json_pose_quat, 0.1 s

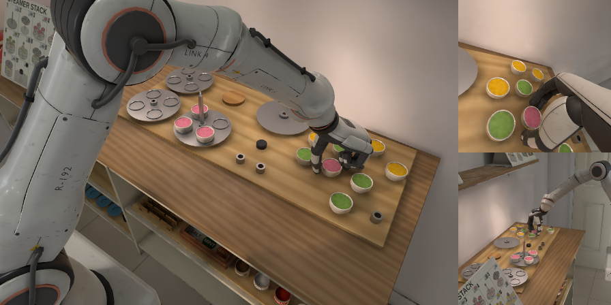R 699 -258 891, 0 -1 -100, 77 -64 1, 61, tips 21 26 177, 34 107 178, 9 108 178, -14 57 94, -30 55 85. Base. Camera 55 -348 1514, 60 39 -70, 55 -83 1
{"arm": {"position": [0.699, -0.258, 0.891], "rotation": [0.003, 0.906, 0.424, 0.000], "gripper": 0.061, "thumb": [0.021, 0.026, 0.177], "index": [0.034, 0.107, 0.178], "middle": [0.009, 0.108, 0.178], "ring": [-0.014, 0.057, 0.094], "little": [-0.030, 0.055, 0.085]}, "base": [0.000, 0.000, 0.000]}

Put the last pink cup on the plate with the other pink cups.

{"arm": {"position": [0.700, -0.258, 0.889], "gripper": 0.060, "thumb": [0.021, 0.025, 0.177], "ring": [-0.014, 0.058, 0.093], "little": [-0.030, 0.056, 0.084]}}
